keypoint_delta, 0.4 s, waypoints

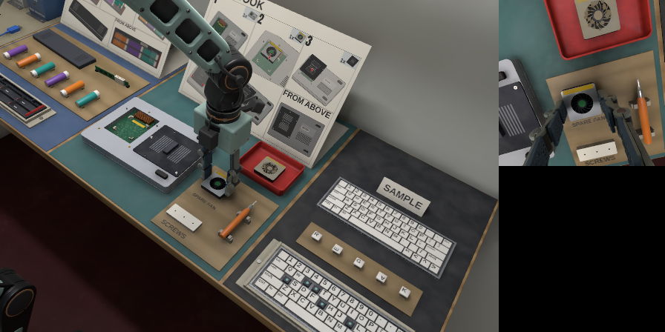R -1 701 613, -1 100 -1, 80 0 -60, 53. Base. Camera 739, 7 73 68, 100 -9 0

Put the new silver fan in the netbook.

R499486501505499496496499503 B500500500
